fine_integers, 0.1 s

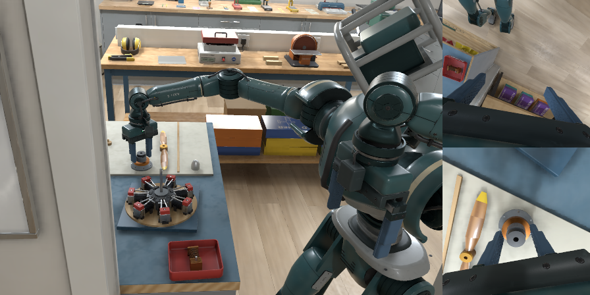R 506 -542 45, 0 0 -100, 91 40 0, 50. L 307 281 351, 0 0 -100, 0 100 0, 110. Base. Camera 697 673 743, -33 -82 -47, -94 34 6
50642,-54197,4518,-17140,-26303,-24,5018,30667,28127,35145,-10,-31411,9,11000,0,0,0

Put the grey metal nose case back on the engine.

50648,-54187,4519,-17137,-26300,113,1019,30666,28128,35143,-9,-31411,9,11000,-5,-18,-1
